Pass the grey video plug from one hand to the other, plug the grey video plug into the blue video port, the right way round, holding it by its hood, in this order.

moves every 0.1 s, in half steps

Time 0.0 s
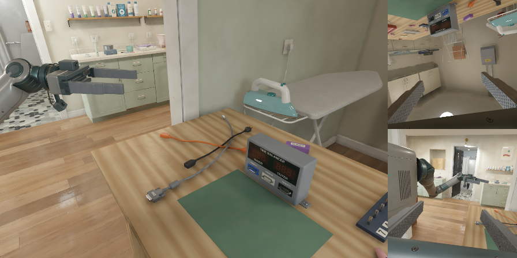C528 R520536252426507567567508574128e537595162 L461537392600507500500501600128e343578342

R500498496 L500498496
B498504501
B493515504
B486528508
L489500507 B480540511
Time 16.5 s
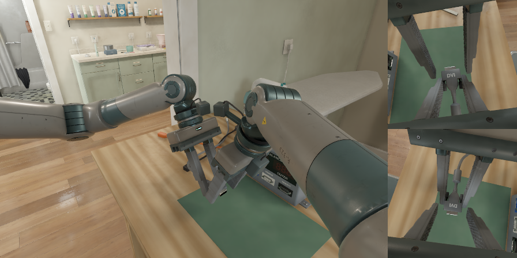C528 R516596351475592529577500564064e532535246 L513598355531587461422500437039e413567396

hold
R500494496
R505476490
R512456481 L500498498502498500500
R527434463 L504500504502492500500
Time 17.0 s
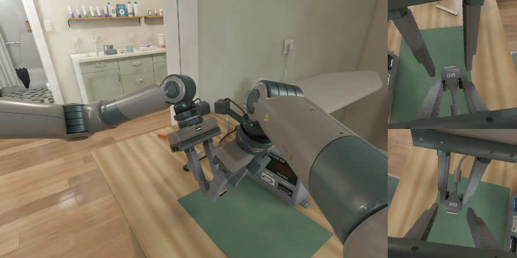C528 R517593351475592529577500564064e533534246 L513598355531587461422500437039e413567396

R541424446 L509502509502482500500
R556428427 L516506517500470500500
R565440418 L522508524500460500500
R561456420 L525512528500454500500
R552468433500500500500 L525512532500452500500
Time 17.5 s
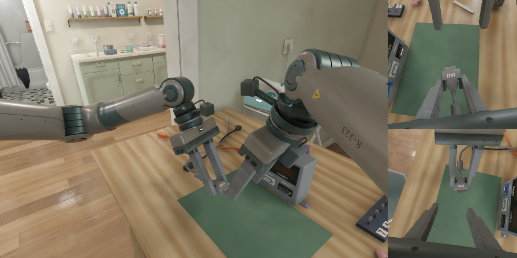C528 R527580338475592529577500564064e538527233 L516600359538587468436500423039e412568396

R534480455 L525514532500452500500
L525514534500452500500
L525514534502450500500
L525512534502450500500
L523512532502450500500
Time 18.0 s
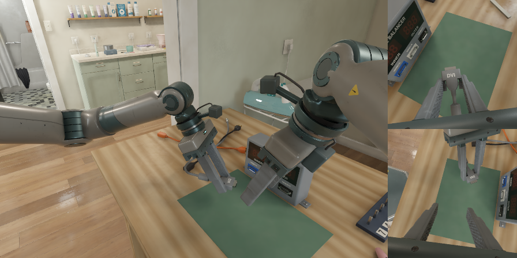C528 R532578333475592529577500564064e539526228 L522604366546587482465500406039e412571394

L523512532500450500500
L523514532500450500500
L521514534500452500500
L521512534502452500500
L521512532502452500500
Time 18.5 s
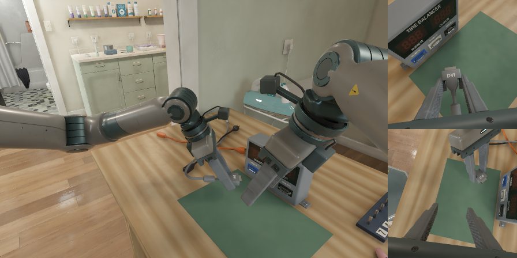C528 R532578332475592529577500564064e539526228 L526607372549587497494499400039e414574391

L523512530502450500500
L523512532500450500500
L523512530500450500500
L523512530500450500500
L524512526502450500500
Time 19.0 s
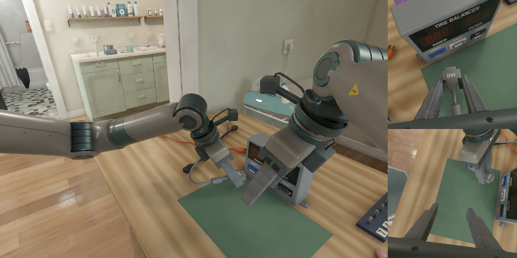C528 R532578332475592529577500564064e539526228 L531610379546587514531499405039e420577386

L524510522502452500500
L522508516502458500500
L519506512500466500500
L511502509500478500500
L506500503
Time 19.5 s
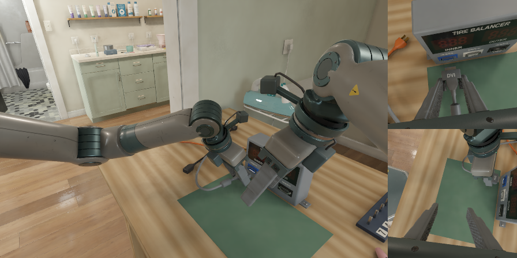C528 R532578332475592529577500564064e539526228 L536612383541587526554500416039e428578380

hold
hold
L498498498
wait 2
L506500503500498500500
L513500509
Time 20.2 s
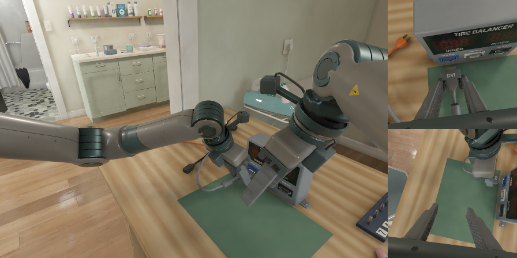C528 R532578332475592529577500564064e539526228 L537612384540587527557500418039e429578379

L517500511
L515498511502498500500
L511498509
L509496507
L509496507
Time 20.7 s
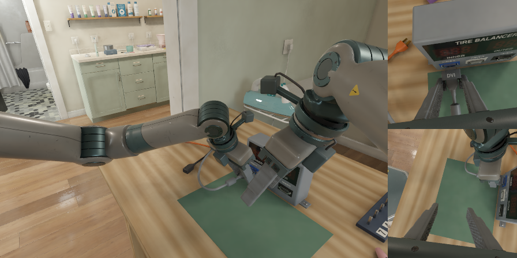C528 R532578332475592529577500564064e539526228 L539613386540587528557500418039e431577378

L511496507
L513498509
L515498511
L519498512
L519498514
